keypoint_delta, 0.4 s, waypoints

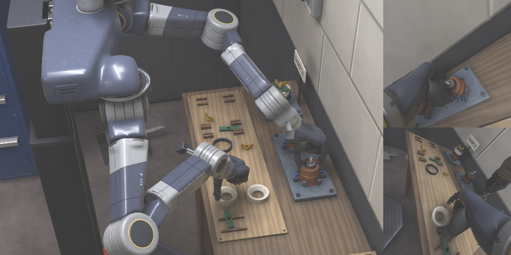R 39 1250 1227, -4 100 3, 56 0 83, 47, tips 15 4 124, 16 89 126, 6 43 74, -10 40 66, -22 39 60. L 274 1236 1297, -2 100 -5, -99 -2 -15, 23, tips 13 -20 124, 14 -73 125, 7 -45 63, -10 -43 56, -22 -41 51. Base. Camera 1299, -3 64 76, 100 5 0

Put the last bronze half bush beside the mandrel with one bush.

R500500500503500504498500497t500500500i500500500m500500500r500500500l500500500 L500503501514500501484500497t503470491i505530490m500500500r500500500l500500500 B500500500
